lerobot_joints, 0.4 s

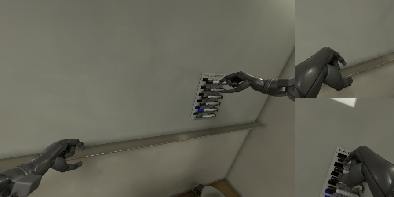R joints 76 72 -6 79 92 -59 -2, 574 -528 1145, 71 34 -62, 68 -9 73, 16, tips 14 25 124, 15 70 125, 6 44 70, -10 40 64, -22 40 57. L joints 121 61 -109 131 20 -42 112, 547 111 890, 40 -52 -75, -88 1 -47, 25, tips 15 -19 124, 15 -74 125, 7 -44 74, -10 -40 66, -21 -39 60. Torso joints 124. Base. Head -17 6. Camera 223 -28 1233, 89 -29 -35, -28 -96 8
{"right_j1.pos": 76.4, "right_j2.pos": 72.3, "right_j3.pos": -5.5, "right_j4.pos": 79.3, "right_j5.pos": 92.3, "right_j6.pos": -59.4, "right_j7.pos": -1.8, "right_grip.pos": 17, "right_thumb_x.pos": 14.4, "right_thumb_y.pos": 25.2, "right_thumb_z.pos": 123.8, "right_index_x.pos": 14.8, "right_index_y.pos": 69.7, "right_index_z.pos": 125.4, "right_middle_x.pos": 6.1, "right_middle_y.pos": 43.7, "right_middle_z.pos": 70.0, "right_ring_x.pos": -10.3, "right_ring_y.pos": 40.0, "right_ring_z.pos": 64.3, "right_little_x.pos": -22.0, "right_little_y.pos": 40.1, "right_little_z.pos": 56.7, "left_j1.pos": 121.1, "left_j2.pos": 60.7, "left_j3.pos": -109.3, "left_j4.pos": 131.4, "left_j5.pos": 20.1, "left_j6.pos": -42.4, "left_j7.pos": 112.2, "left_grip.pos": 26, "left_thumb_x.pos": 15.0, "left_thumb_y.pos": -18.9, "left_thumb_z.pos": 123.9, "left_index_x.pos": 15.2, "left_index_y.pos": -74.0, "left_index_z.pos": 125.2, "left_middle_x.pos": 6.5, "left_middle_y.pos": -44.1, "left_middle_z.pos": 74.1, "left_ring_x.pos": -9.7, "left_ring_y.pos": -40.2, "left_ring_z.pos": 66.3, "left_little_x.pos": -21.2, "left_little_y.pos": -38.9, "left_little_z.pos": 59.8, "t1.pos": 124.0, "forward.pos": 0.0, "left.pos": 0.0, "turn_left.pos": 0.0, "pan.pos": -17.2, "tilt.pos": 5.8}

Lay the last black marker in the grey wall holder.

{"right_j1.pos": 78.3, "right_j2.pos": 69.5, "right_j3.pos": -8.9, "right_j4.pos": 82.2, "right_j5.pos": 96.5, "right_j6.pos": -68.1, "right_j7.pos": 5.0, "right_grip.pos": 17, "right_thumb_x.pos": 14.7, "right_thumb_y.pos": 25.4, "right_thumb_z.pos": 123.8, "right_index_x.pos": 14.9, "right_index_y.pos": 68.8, "right_index_z.pos": 124.6, "right_middle_x.pos": 6.3, "right_middle_y.pos": 43.7, "right_middle_z.pos": 72.4, "right_ring_x.pos": -10.3, "right_ring_y.pos": 40.0, "right_ring_z.pos": 65.7, "right_little_x.pos": -20.9, "right_little_y.pos": 39.9, "right_little_z.pos": 58.8, "left_j1.pos": 120.7, "left_j2.pos": 61.8, "left_j3.pos": -108.9, "left_j4.pos": 132.6, "left_j5.pos": 19.0, "left_j6.pos": -42.7, "left_j7.pos": 112.4, "left_grip.pos": 26, "left_thumb_x.pos": 15.2, "left_thumb_y.pos": -18.8, "left_thumb_z.pos": 124.0, "left_index_x.pos": 15.1, "left_index_y.pos": -73.9, "left_index_z.pos": 125.1, "left_middle_x.pos": 6.5, "left_middle_y.pos": -44.1, "left_middle_z.pos": 74.1, "left_ring_x.pos": -9.9, "left_ring_y.pos": -40.2, "left_ring_z.pos": 66.9, "left_little_x.pos": -20.9, "left_little_y.pos": -38.9, "left_little_z.pos": 60.1, "t1.pos": 124.0, "forward.pos": 0.0, "left.pos": 0.2, "turn_left.pos": 0.0, "pan.pos": -17.1, "tilt.pos": 5.8}
